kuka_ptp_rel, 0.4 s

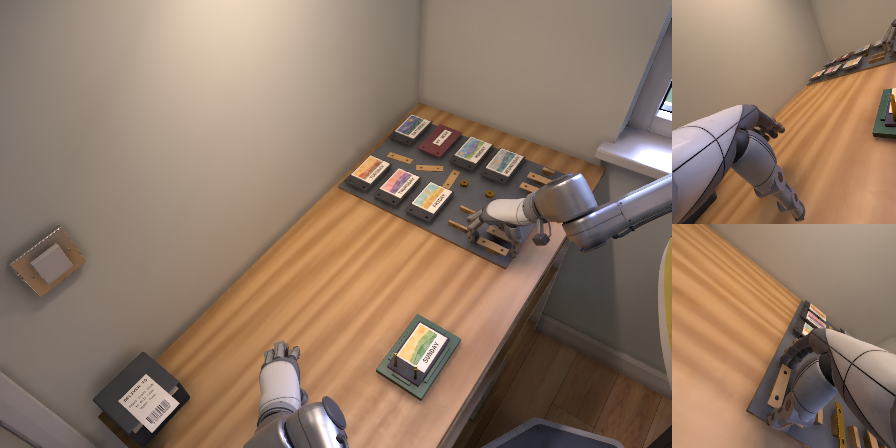R joints -28 42 -30 122 -18 -56 70, 326 -360 30, 2 0 -100, 95 -32 2, 74, tips 11 6 134, 26 96 135, 7 96 135, -11 44 71. L joints 29 37 -51 93 71 -31 -21, 610 86 67, 5 -33 -94, -53 79 -31, 104, tips 9 10 133, 25 -112 135, 6 -113 135, -11 -113 131. Torso joints 905. Base. Camera 342 416 956, 28 -60 -75, -94 -33 -9

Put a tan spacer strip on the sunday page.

R: GRIP(53.3)
R: SET_thumb({thumb_x 1.0, thumb_y 1.0, thumb_z 0.0})
R: SET_index({index_x -0.9, index_y -1.7, index_z 0.0})
R: SET_middle({middle_x 0.0, middle_y -2.4, middle_z 0.1})
